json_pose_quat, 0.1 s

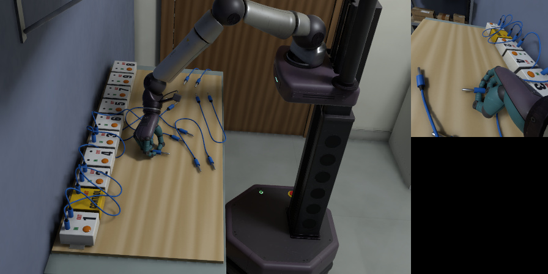R 551 308 10, -33 19 -93, 51 86 0, 5, tips 18 32 106, 18 61 107, 6 43 67, -9 41 60, -21 40 54. Base. Camera 455 1613 1111, -4 -79 -61, -100 -1 7
{"arm": {"position": [0.551, 0.308, 0.010], "rotation": [0.187, -0.257, -0.947, -0.051], "gripper": 0.005, "thumb": [0.018, 0.032, 0.106], "index": [0.018, 0.061, 0.107], "middle": [0.006, 0.043, 0.067], "ring": [-0.009, 0.041, 0.060], "little": [-0.021, 0.040, 0.054]}, "base": [0.000, 0.000, 0.000]}

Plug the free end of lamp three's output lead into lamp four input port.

{"arm": {"position": [0.550, 0.308, 0.010], "rotation": [0.217, -0.256, -0.940, -0.060], "thumb": [0.018, 0.033, 0.105], "index": [0.018, 0.060, 0.107], "middle": [0.006, 0.044, 0.068], "ring": [-0.010, 0.041, 0.060], "little": [-0.021, 0.040, 0.055]}}
